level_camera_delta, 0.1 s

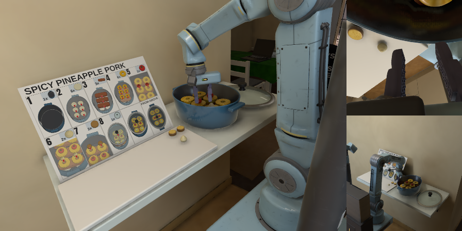R 52 302 688, 1 99 -12, 100 -1 1, 34. Camera 432, -5 46 89, 99 11 0

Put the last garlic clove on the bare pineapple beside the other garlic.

R484497476498481500501
